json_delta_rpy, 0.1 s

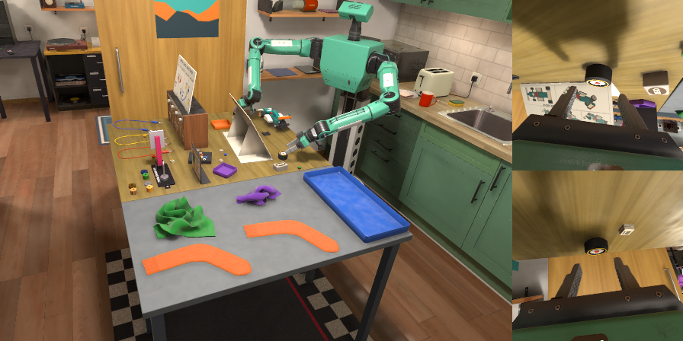R 562 -472 57, -11 -76 -65, 99 -15 0, 56. L 770 129 63, 42 -63 -65, 84 54 2, 71. Base. Camera 2180 1169 954, -64 -57 -51, -69 72 6

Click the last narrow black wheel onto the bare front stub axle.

{"right": {"position": {"x": 0.2, "y": -0.4, "z": -0.4}}}
